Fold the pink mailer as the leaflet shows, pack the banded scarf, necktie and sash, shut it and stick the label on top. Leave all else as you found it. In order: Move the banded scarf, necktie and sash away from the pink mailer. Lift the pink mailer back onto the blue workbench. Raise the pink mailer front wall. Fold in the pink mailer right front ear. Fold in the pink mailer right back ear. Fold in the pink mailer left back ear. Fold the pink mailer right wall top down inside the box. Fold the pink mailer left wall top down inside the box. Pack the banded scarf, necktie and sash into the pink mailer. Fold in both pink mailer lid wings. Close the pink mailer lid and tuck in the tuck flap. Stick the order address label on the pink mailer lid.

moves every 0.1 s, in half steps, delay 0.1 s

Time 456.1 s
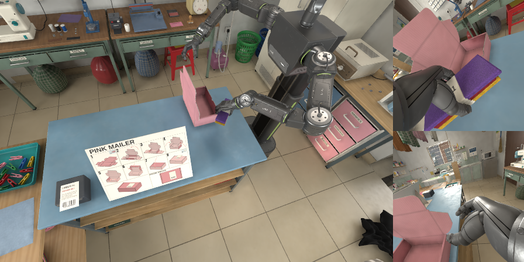C558 R505678501503556417400501497043t513511604i518567606m504567605r490569602l477570592e577632589 L552703416501600500591499459051t513493604i518429605m504429605r489430602l478423591e630643357

L425498576500458502500
L433500572500456502500
L439502569500456502500
L445506565500458502500
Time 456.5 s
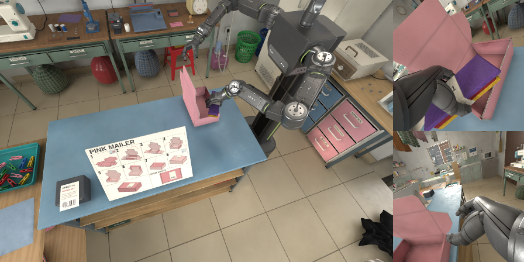C558 R505678501503556417400501497043t513511604i518567606m504567605r490569602l477570592e577632589 L539703429501600500599499483051t513493604i518429605m503429606r489430602l476422591e613647367

L450512562500458502500
L452518558500458502500
L455522555500456502500e436516583
L460526552498456501500e438502583
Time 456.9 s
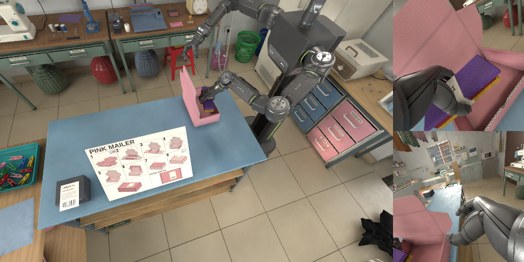C558 R505678501503556417400501497043t513511604i518567606m504567605r490569602l477570592e577632589 L530705440500600500600500508051t513493604i518429605m503429606r489430602l476422591e600653379

L466526547498460501500e443492579
L478518532498472501500e464494555
R505498497 Le480496530
hold
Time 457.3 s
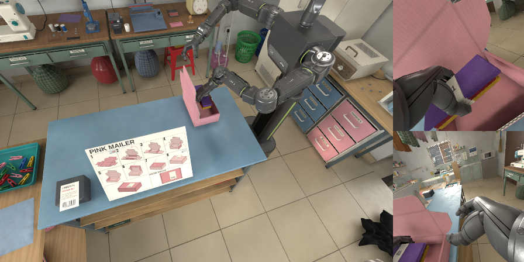C558 R505678501503556417400501497043t513511604i518567606m504567605r490569602l477570592e577632589 L524709448500600500595500530051t513493604i518429605m503429606r489430602l476422591e591653393

Lt501481498i499509500l501500500
hold
hold
hold
